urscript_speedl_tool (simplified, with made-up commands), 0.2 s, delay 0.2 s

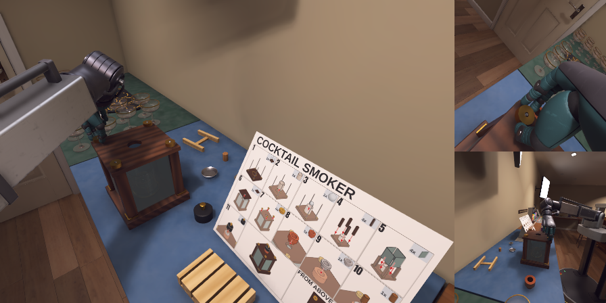R -379 377 640, 0 100 0, -80 0 59, 24, tips 15 26 122, 24 65 123, 6 65 122, -8 32 78, -18 32 70. Base. Camera 1457, -1 56 83, 100 2 0

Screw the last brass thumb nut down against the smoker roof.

speedl(in_tool([-0.003, -0.001, -0.001, 0.01, -0.02, 1.83]), a=5)
rq_move(240)
set_thumb([0.000, 0.000, 0.000])
set_index([0.000, 0.000, 0.000])
set_middle([0.000, 0.000, 0.000])
set_ring([0.001, -0.004, -0.013])
set_little([0.003, 0.001, -0.013])
set_base([0.000, 0.000, 0.00])
